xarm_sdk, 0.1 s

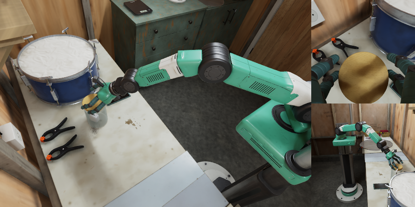R 624 609 167, 49 54 -68, 74 -67 0, 91, tips 18 -53 146, 18 53 147, -18 55 146, -18 -55 146. Camera 72 731 842, 45 -43 -78, -57 -82 12
arm.set_servo_cartesian([623.7, 608.5, 166.6, -179.9, -47.3, 47.7])
arm.set_gripper_position(612)
arm.move_thumb(18.4, -53.3, 146.4)
arm.move_index(18.4, 53.5, 147.1)
arm.move_middle(-18.4, 55.1, 146.3)
arm.move_ring(-18.4, -55.2, 146.4)

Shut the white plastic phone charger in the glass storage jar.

arm.set_servo_cartesian([623.8, 608.5, 156.6, -179.9, -47.5, 47.7])
arm.set_gripper_position(614)
arm.move_thumb(18.4, -53.3, 146.3)
arm.move_index(18.4, 53.2, 146.4)
arm.move_middle(-18.4, 37.9, 147.2)
arm.move_ring(-18.4, -37.2, 147.4)
